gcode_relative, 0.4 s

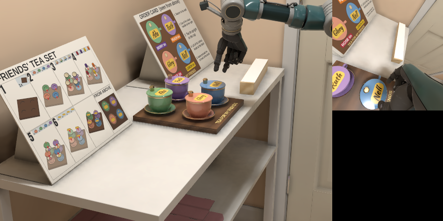R 475 -208 917, 24 27 -93, -14 -94 -31, 29, tips 15 17 124, 15 77 125, 6 44 74, -10 40 66, -22 39 59. Base. Camera -64 1401 1433, 39 -85 -36, -91 -41 -2

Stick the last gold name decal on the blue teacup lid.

G91 G1 X6.8 Y3.3 Z-8.8 A-4.5 B4.1 C0.3 S64.0
M100 (thumb) -0.1 -16.9 0.2
M100 (index) -0.2 16.5 0.2
